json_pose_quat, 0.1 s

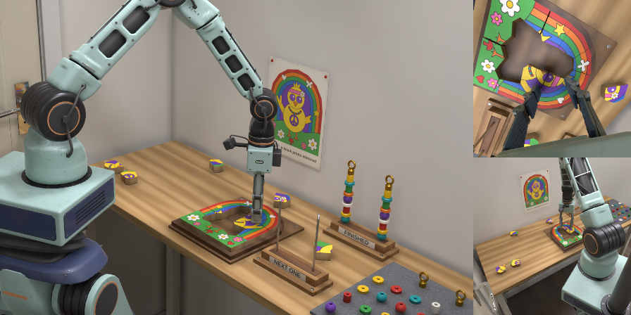R 350 -364 52, 0 0 -100, 96 27 0, 55. Base. Camera -1116 -807 848, 87 30 -39, 34 -94 4
{"arm": {"position": [0.350, -0.364, 0.052], "rotation": [0.002, 0.605, 0.796, 0.001], "gripper": 0.055}, "base": [0.000, 0.000, 0.000]}

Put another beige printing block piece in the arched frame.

{"arm": {"gripper": 0.068}}
